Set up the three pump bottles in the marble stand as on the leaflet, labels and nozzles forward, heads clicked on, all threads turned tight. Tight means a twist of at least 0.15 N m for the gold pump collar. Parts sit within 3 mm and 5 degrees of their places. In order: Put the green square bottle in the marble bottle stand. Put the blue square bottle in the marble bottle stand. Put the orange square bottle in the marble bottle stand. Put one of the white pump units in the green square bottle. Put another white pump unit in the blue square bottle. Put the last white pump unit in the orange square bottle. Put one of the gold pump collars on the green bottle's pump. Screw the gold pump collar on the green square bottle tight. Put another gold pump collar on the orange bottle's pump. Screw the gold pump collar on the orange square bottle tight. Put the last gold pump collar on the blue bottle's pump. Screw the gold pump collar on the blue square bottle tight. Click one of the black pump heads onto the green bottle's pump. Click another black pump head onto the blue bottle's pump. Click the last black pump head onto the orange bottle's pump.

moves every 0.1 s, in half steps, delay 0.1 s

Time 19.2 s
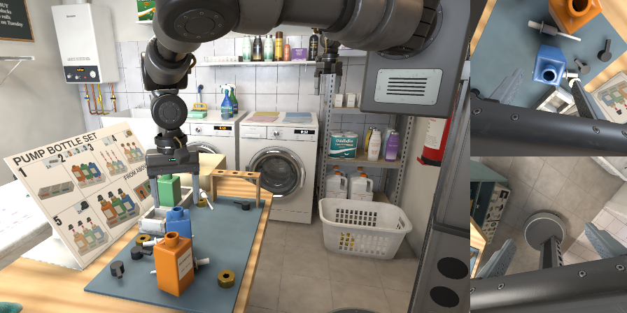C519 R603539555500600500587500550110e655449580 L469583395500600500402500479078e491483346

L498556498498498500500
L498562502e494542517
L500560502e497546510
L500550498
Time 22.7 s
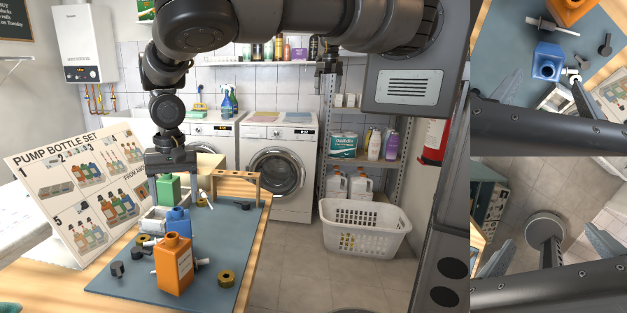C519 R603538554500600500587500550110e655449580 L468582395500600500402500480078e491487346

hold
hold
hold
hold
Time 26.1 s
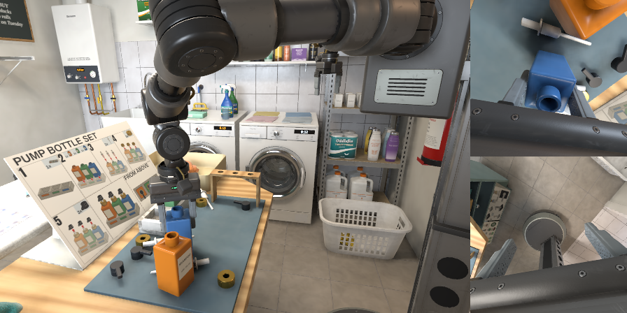C519 R603538555500600500587500550110e655449580 L469599395500600500403500478056e490494350

L499446504
L497442508500504500500
L477448533500514500500
L457460561498528500500
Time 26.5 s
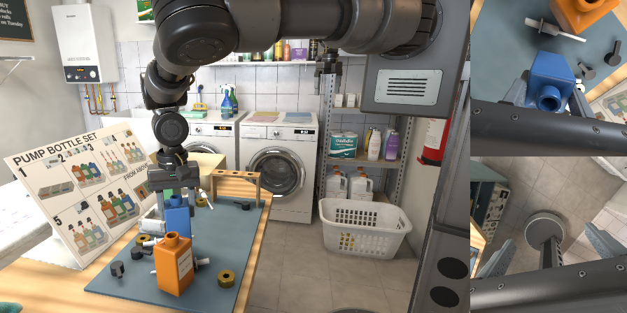C519 R603538555500600500587500550110e655449580 L468590395500600500402500479056e491490348

L442476583498536500500
L437490590500540500500
L435496592500540502500
L440498584500538502500
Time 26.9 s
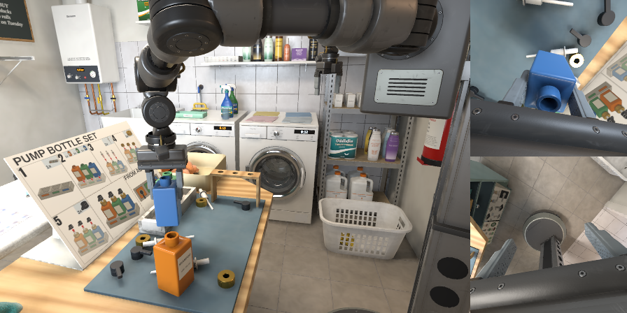C519 R603539555500600500587500550110e655449580 L458585410500600500400500500056e485488363

L452506566502532502500
L467516546502522502500
L483514522
L493506507500504500500
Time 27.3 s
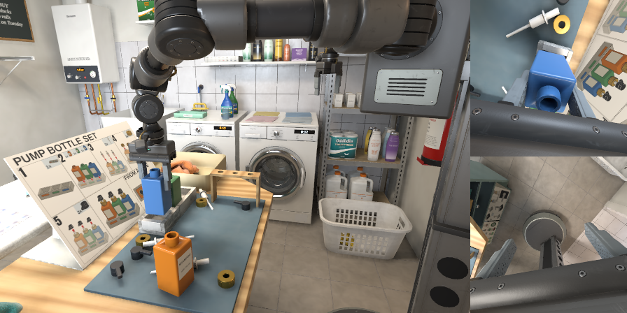C519 R603539555500600500587500550110e655449580 L449586424500600500403500522056e483489380

hold
hold
hold
L502512498
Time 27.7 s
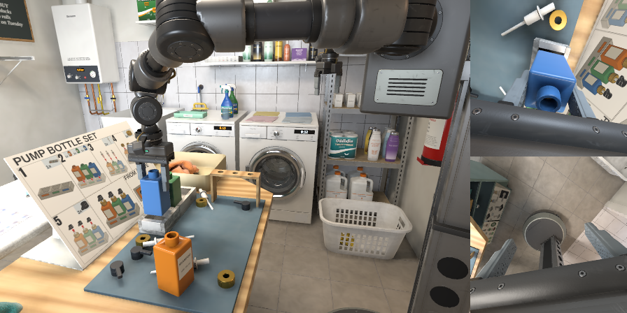C519 R603538555500600500586500550110e655449580 L448587425500600500403500524056e482489382

L500524498
L500532498
L500530500e503512506
L502532500e501516508
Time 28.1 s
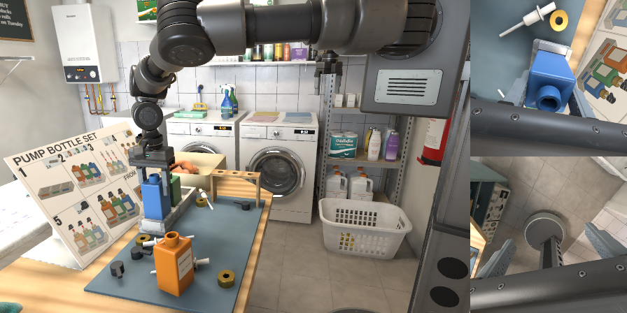C519 R603539555500600500587500550110e655449580 L448590424500600500403500524056e482492383

L500528500e503514506
L500518498
L500508498
hold
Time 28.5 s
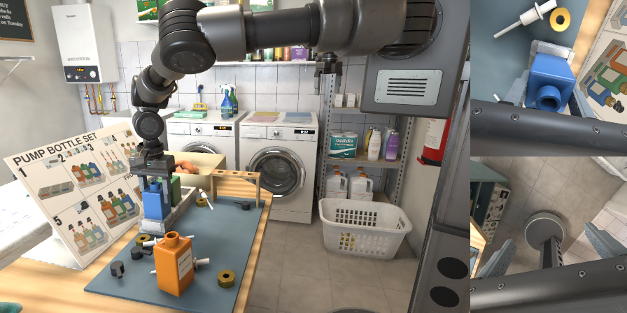C519 R603538555500600500587500550110e655449580 L448596424500600500403500524056e482494385

hold
L500504498500498500511
hold
hold
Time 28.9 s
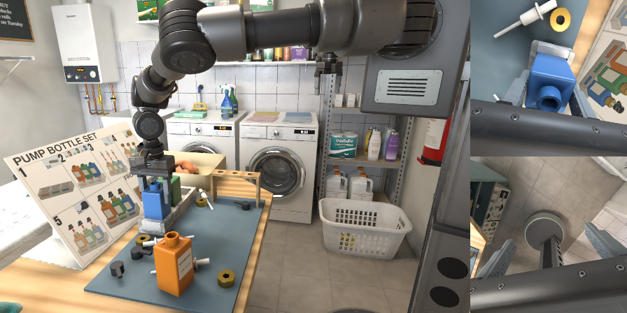C519 R603539555500600500587500550110e655449580 L448596424500600500403500523065e482494385

hold
L502486500
L502466500
L500438498
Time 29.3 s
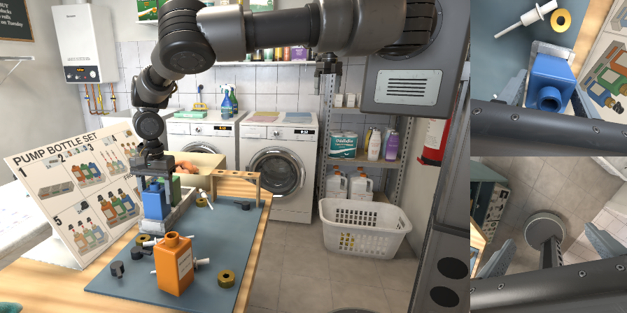C519 R603538555500600500587500550110e655449580 L448595424500600500403500523067e482494384

L501416494500502500500
L512422471500504500512
L527456437500508500500
L539488409500510498500
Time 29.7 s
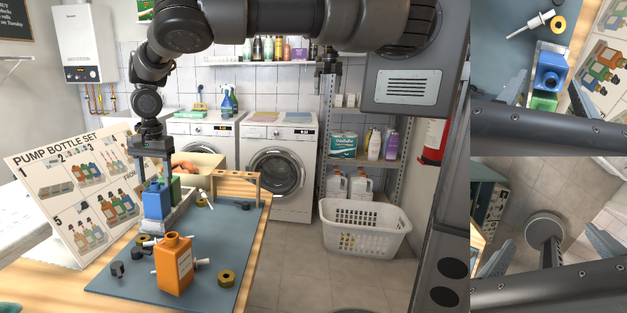C519 R603539555500600500587500550110e655449580 L449581421499600500403499525067e483486379

L542504399500512498500
L543506397500512500500
L544506399500512500500
L544506399498512500500
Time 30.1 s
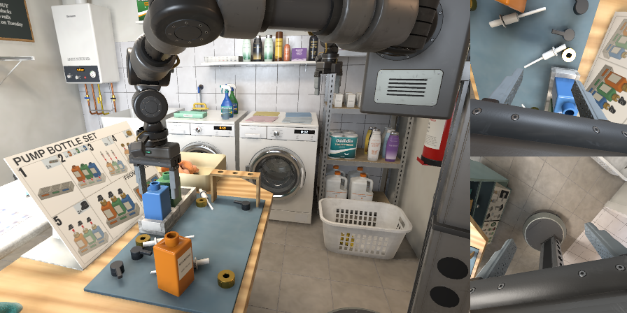C519 R603538554501600500587500550110e655449580 L457581401499600501406499533079e487484358

L544504401498512498500
L544506399500510498500e551502408
L542506401500510500500
L539506411500510500500
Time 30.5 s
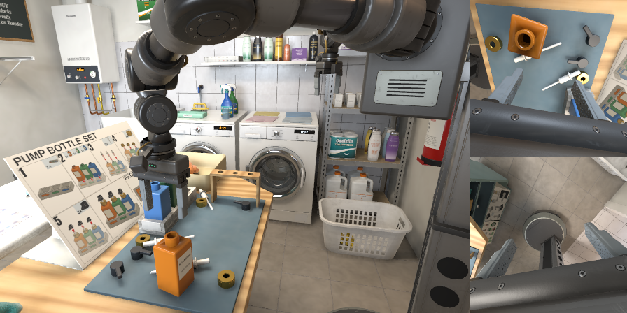C519 R603539555500600500587500550110e655449580 L466582381500600501408499540079e496485339

L532502428500508500500
L521502454498506500500
L509502479
hold
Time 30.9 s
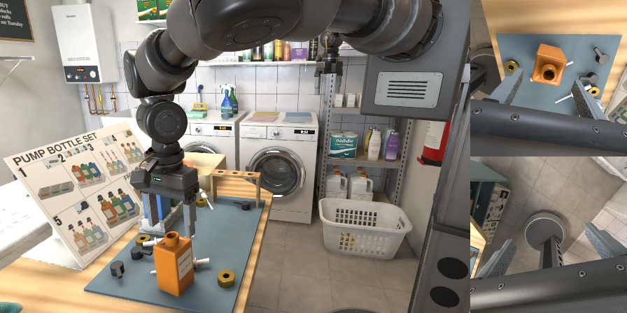C519 R603538554500600500587500550110e655450579 L471583368499600500411499545079e505487325

hold
hold
L500518500
L500536500
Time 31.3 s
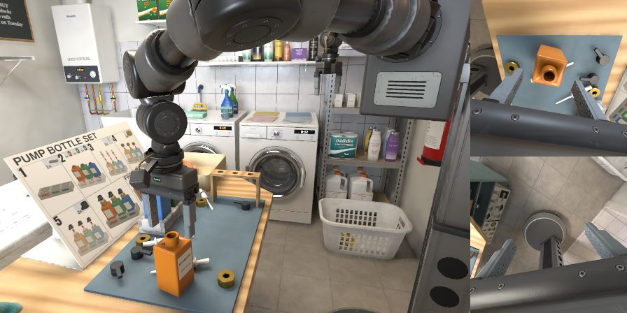C519 R603539555500600500587500550110e655450579 L471583368500600500411500545079e505487325

L500556500500500498500
L498562502
L498560502
L500548502
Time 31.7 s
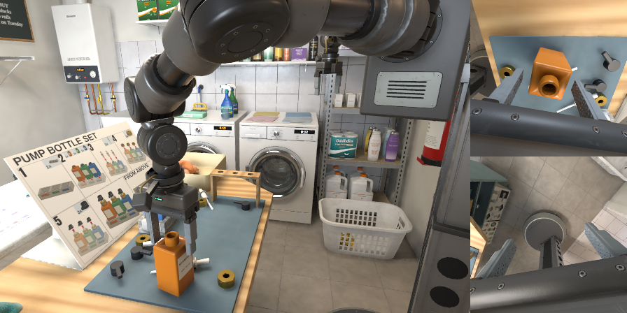C519 R603538555500600500587500550110e655450579 L471594368501600500411501545079e502490328

L500528500e499518506
hold
hold
L500500502502500500465
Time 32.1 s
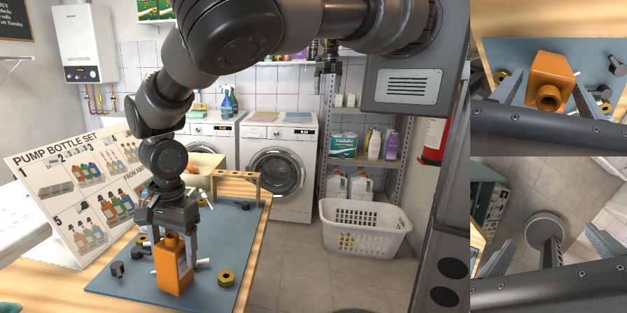C519 R603538555500600500587500550110e655449580 L471599368501600500411501545079e501493330

hold
hold
hold
hold
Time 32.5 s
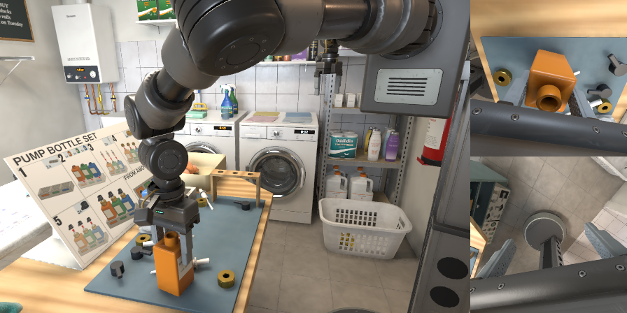C519 R603539555500600500587500550110e655449580 L471599368501600501411500545056e501493330

hold
hold
hold
hold
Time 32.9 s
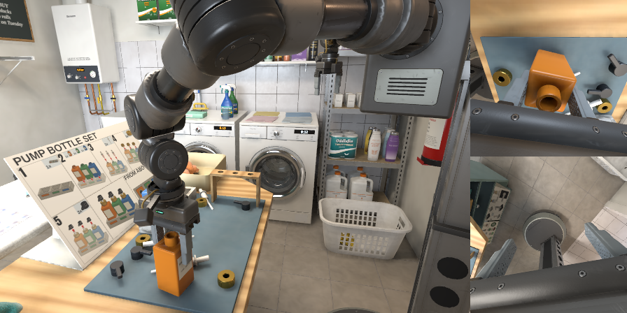C519 R603538555500600500587500550110e655449580 L471599368501600501411500545056e501493330

hold
L500476500
L500450500
L500418500
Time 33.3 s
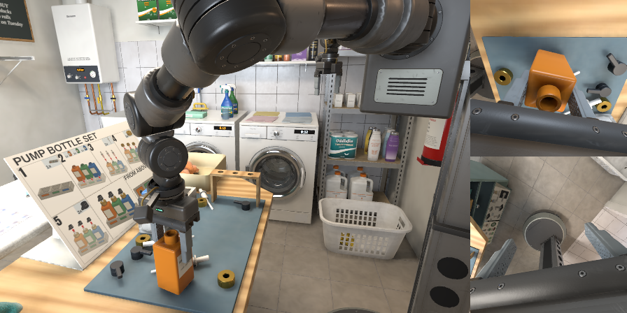C519 R603538555501600500587500550110e655449580 L471597368500600501411500545056e502493329

L502400500
L502388502
L499386506498496500500
L498400516498482500500
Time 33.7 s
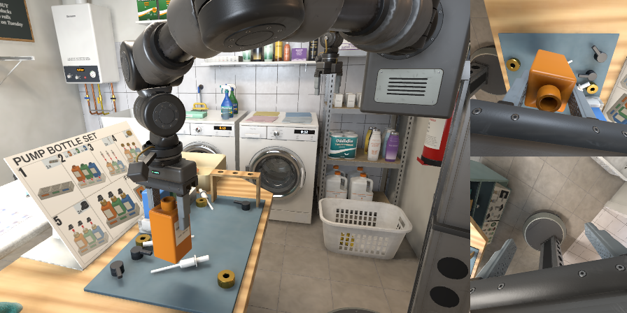C519 R603538555500600500587500550110e654449580 L471577368500600501411500545056e506488324

Re500500500 L496412530498468500500e488462516
L491432549500450498500e475452533
L486452571500428500500e463452551
L486476587500412500500e454458568
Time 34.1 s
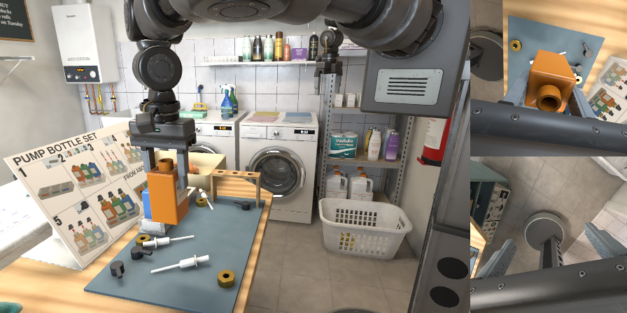C519 R603538554500600500587500550110e654449580 L470561375500600501402500520056e504481326

L485490593500406500500e453464576
L485496593500404500500e457470575
L486500589500406500500
L488500589502406500500
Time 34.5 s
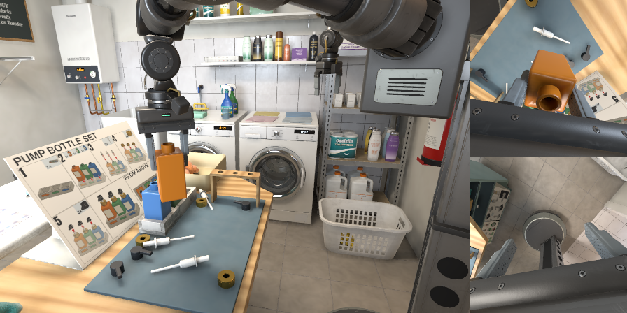C519 R603539555501600500587500550110e655449580 L467559394500600500410500457056e496474341

L487500593502404500500e466482584
L487500591500404502500e470478587
L485500591500404502500e473484589
L485500591500404500500
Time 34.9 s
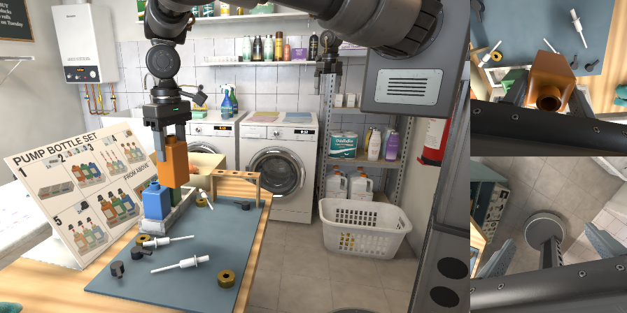C519 R603538554500600500587500550110e655449580 L465559412499600499454499411056e489470357

L485500593502404500500e480500588
L485500591500404500500e485492593
L485498591500404502500e489496593
L486500589500404500500e493504592
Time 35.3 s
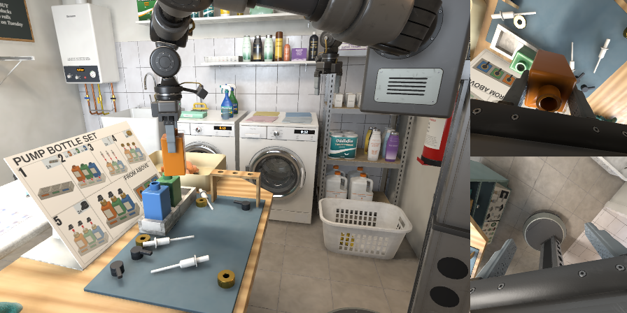C519 R603538555500600500587500550110e654449580 L462559430500600499518499402056e485470375

L487498591500404500500e497504591
L487504591500404500500e503504597
L485508591500406502500
L486530583500412502500
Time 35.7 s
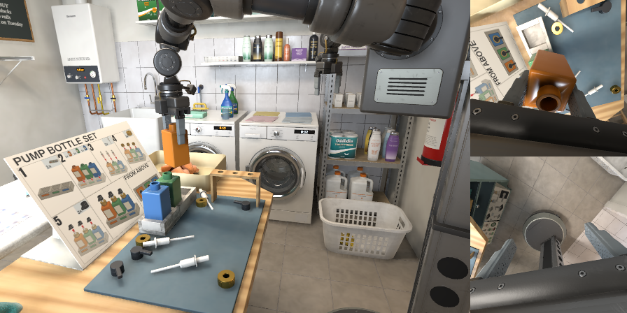C519 R603539555500600500587500550110e655449580 L459559448500600499575499434056e484470394

L490560569500426500500
L493590548502446500500
L494606525502472502500
L497600506502490502500
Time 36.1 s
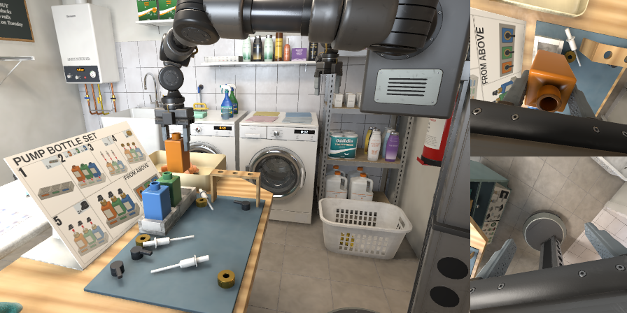C519 R603539555500600500587500550110e655449580 L457572461501600499597499474056e486480411

L498582500
L498552498
L500524498500500500500
hold
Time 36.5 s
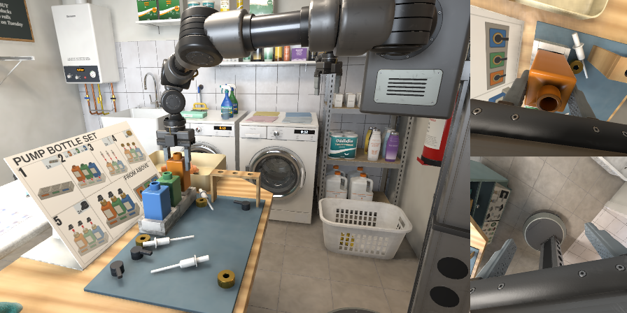C519 R603538555500600500587500550110e655449580 L457587461500600499597500476056e486492414

hold
hold
L500510498
L498522498
L500530498
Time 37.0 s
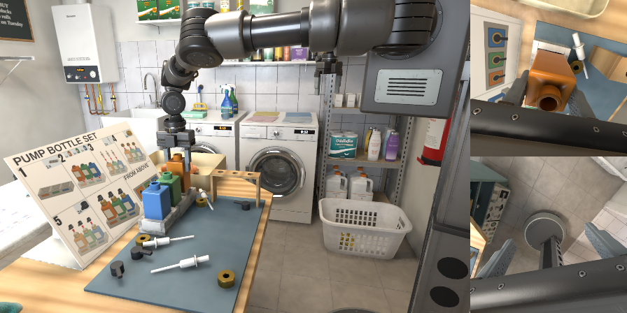C519 R603538555500600500587500550110e655449580 L457587461500600499597500476056e486493414

L500530500
L500530500
L500526500
L500516498500500502500
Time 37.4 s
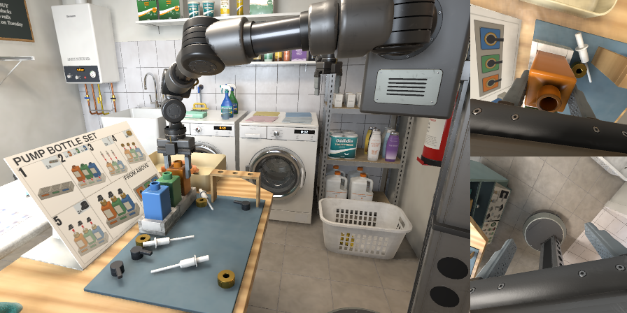C519 R603539555500600500587500550110e655449580 L457594461500600499597500476056e487497415

L500506500
hold
hold
L500502500500500500511
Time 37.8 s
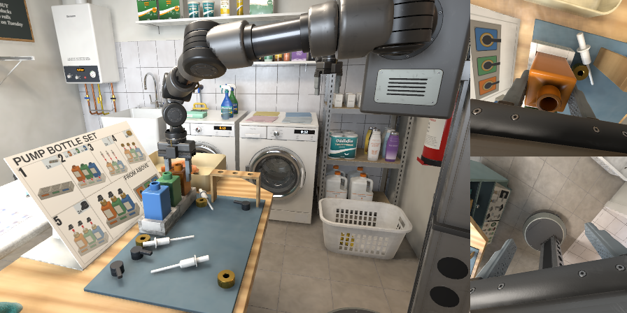C519 R603538555500600500587500550110e655449580 L457596461500600499597500476056e487499416

hold
hold
hold
L500486500
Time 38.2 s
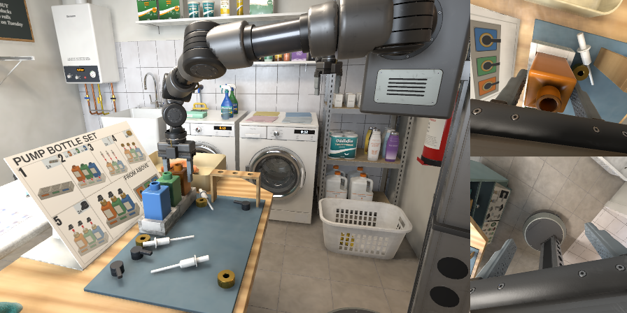C519 R603539555500600500587500550110e655449580 L457596461500600499597500476067e488499416

L500466500
L500436498
L503412496
L509412477498508502466
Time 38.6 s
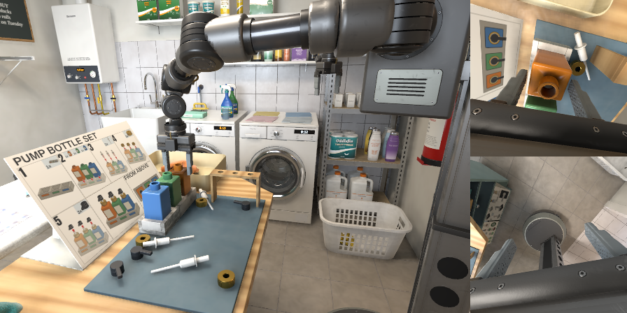C519 R603539555501600500587500550110e655449580 L457587461499600499597500476067e487495414

L524434445495522505500
L534464416491534509500e484452409
L540484399490542511500
L543496395490544513500
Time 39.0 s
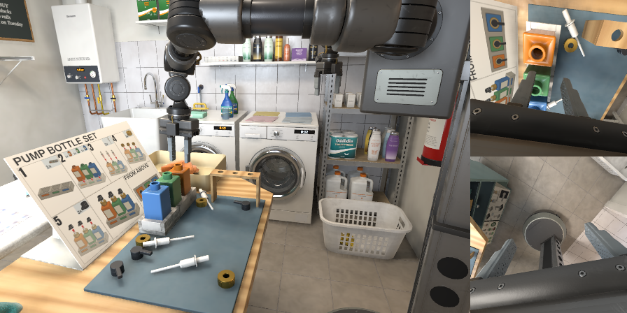C519 R603539555500600500587500550110e655449580 L461576449494600496592504461034e484484402

L545500395490542513500
L545500397490542513500
L543500397490542511500
L543500397488542510500e510492415
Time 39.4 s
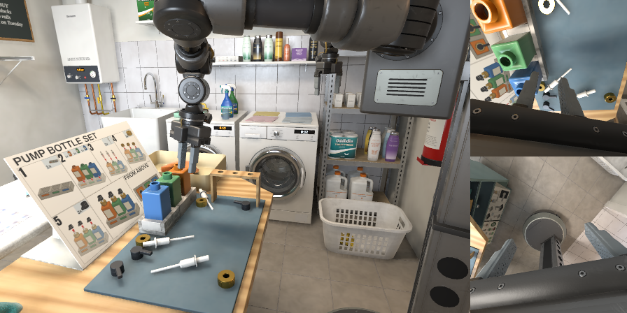C519 R603538555500600500587500550110e655449580 L470576428483598493575509435033e483480382

L543500397486540510500e513492421
L543500397486540510500e517496424
L545500397484540510500
L544502399484540512500
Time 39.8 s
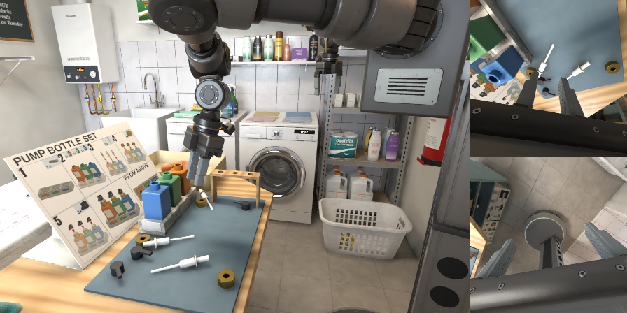C519 R603539555501600500587500550110e654449580 L478576408473596491554507416033e485479365

L542512401484540512500
L537534410486536512500
L531560426488530510500
L521586448493520507500
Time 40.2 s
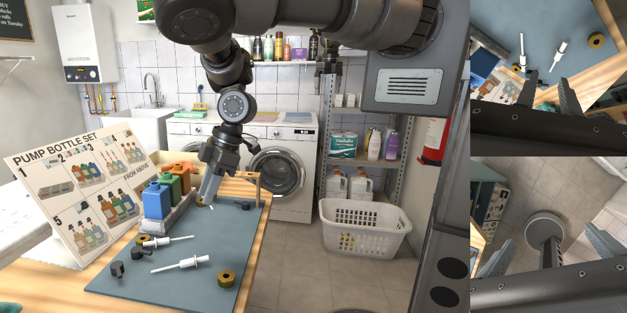C519 R603538555500600500587500550110e655449580 L486580389463592490529502404033e490484350

L510600473495510503500e515576478
L503596490e512576484
L500578498e514562488
L500550500
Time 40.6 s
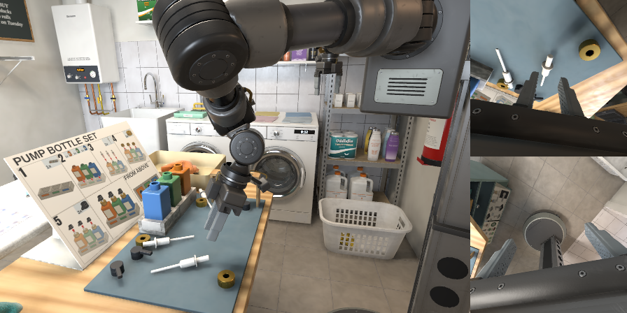C519 R603538555500600500587500550110e655449580 L488598384460591490523499403033e493498345

L500522500
hold
L500500502
hold
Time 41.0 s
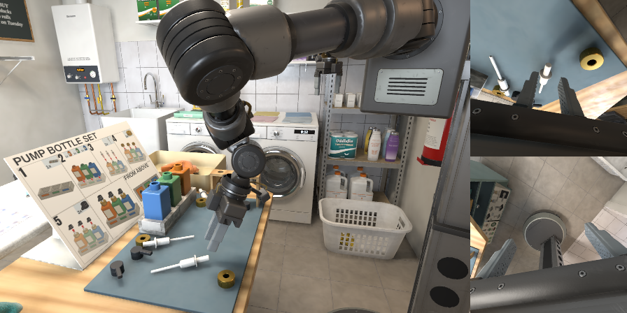C519 R603538555500600500587500550110e655449580 L488603384460591490523500403033e494503343

L498504502
L492520501
L484538500500502502500
L478548497
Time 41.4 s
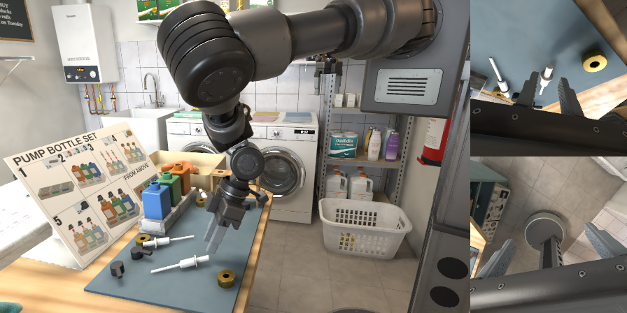C519 R603538555500600500587500550110e655449580 L487605384460591490523500403033e494503343

L476546497
L484530498502500500500
L494512499
hold
